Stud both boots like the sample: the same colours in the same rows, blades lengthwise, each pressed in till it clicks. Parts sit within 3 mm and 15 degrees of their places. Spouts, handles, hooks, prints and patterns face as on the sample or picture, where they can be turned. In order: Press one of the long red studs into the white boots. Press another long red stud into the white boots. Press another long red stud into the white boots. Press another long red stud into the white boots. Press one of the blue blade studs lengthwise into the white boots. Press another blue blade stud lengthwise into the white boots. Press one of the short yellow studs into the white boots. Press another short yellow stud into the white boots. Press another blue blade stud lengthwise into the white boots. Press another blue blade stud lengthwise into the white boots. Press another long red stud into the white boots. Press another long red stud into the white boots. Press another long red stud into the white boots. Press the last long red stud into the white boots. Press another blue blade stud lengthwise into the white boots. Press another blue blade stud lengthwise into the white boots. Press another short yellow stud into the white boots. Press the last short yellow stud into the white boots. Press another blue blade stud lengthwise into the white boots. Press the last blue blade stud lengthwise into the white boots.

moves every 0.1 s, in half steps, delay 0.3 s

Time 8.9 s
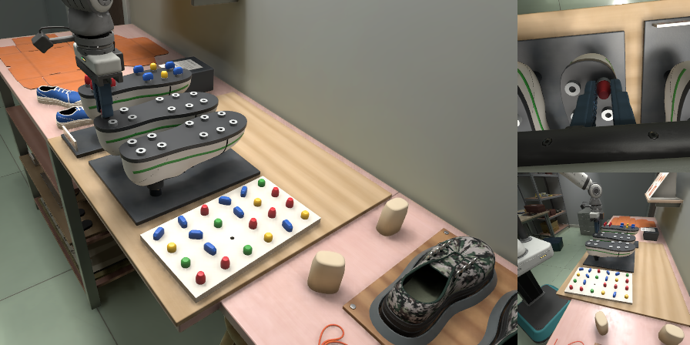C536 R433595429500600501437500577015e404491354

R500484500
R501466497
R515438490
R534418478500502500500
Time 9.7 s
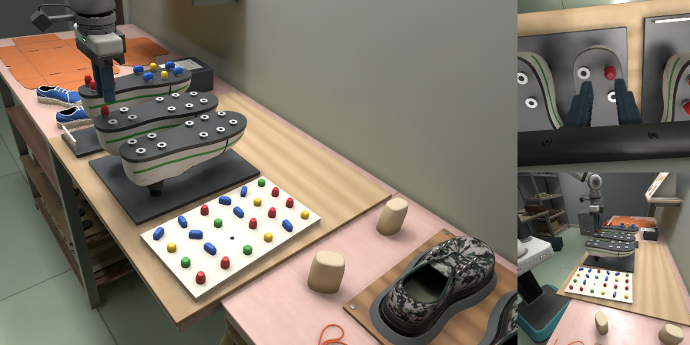C536 R436583427500600500437500578024e404488349

R599510435500502500500
R595526436499504498500
R590544440
R585558444498504501500
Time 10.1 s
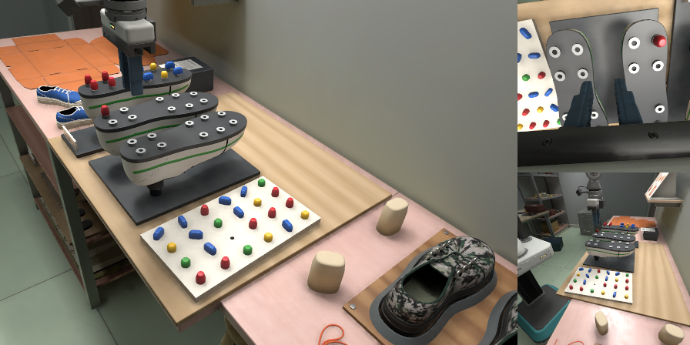C536 R454575415500600500438499579024e409486341

R576576448
R566588454499504498500
R552598464
R541602473499502498500
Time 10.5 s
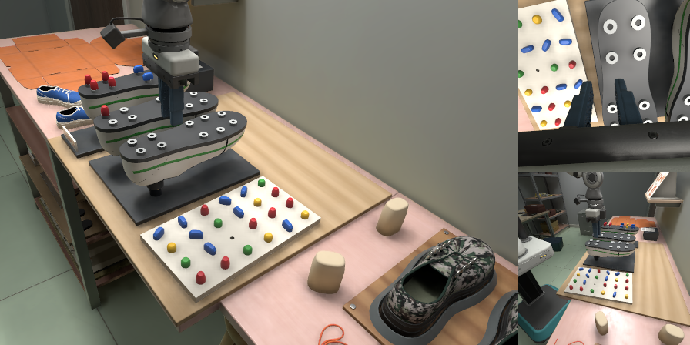C536 R474583403500600500440500580024e418488340

R527602481500502500500
R514592488
R506566493502502499500
R501542497
